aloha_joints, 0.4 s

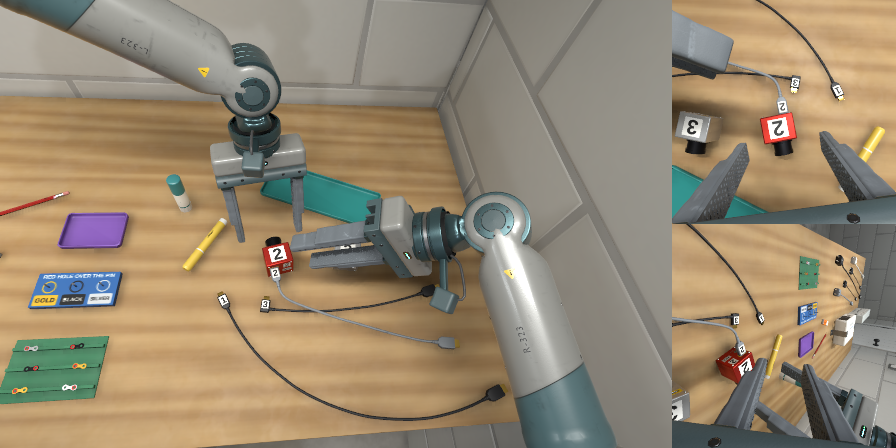R joints 76 5 -70 66 -57 81 -159, 578 185 170, -50 67 -55, -31 45 84, 43. L joints -54 141 32 100 -47 55 -92, 583 287 105, -12 -21 -97, -86 50 0, 87. Torso joints 686. Camera 397 19 660, 43 30 -85, 70 -71 10
[-0.936, 2.460, 0.564, 1.741, -0.813, 0.967, -1.599, 0.68, 1.333, 0.092, -1.213, 1.148, -1.003, 1.407, -2.775, 0.34, 0.686]

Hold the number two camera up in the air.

[-0.960, 2.469, 0.564, 1.730, -0.800, 0.935, -1.561, 0.68, 1.300, 0.066, -1.199, 1.102, -0.984, 1.419, -2.840, 0.34, 0.686]
